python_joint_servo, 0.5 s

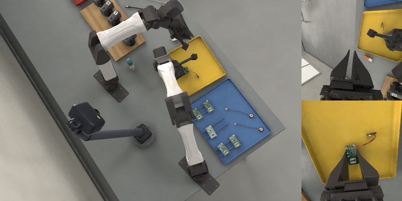R joints 63 46 67 64 105 -104, 353 91 24, 26 -7 -96, -22 -97 1, 29. L joints 19 3 82 60 85 88, 427 110 252, 51 -27 -82, -76 30 -57, 13. Camera -77 -453 1834, 11 29 -95, 72 -68 -12
right.servo_j([1.105, 0.795, 1.174, 1.115, 1.838, -1.822])
right.gripper.move(0.029)
left.servo_j([0.334, 0.052, 1.432, 1.047, 1.482, 1.542])
left.gripper.move(0.013)

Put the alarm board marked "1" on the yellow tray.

right.servo_j([1.105, 0.802, 1.187, 1.098, 1.838, -1.822])
right.gripper.move(0.019)
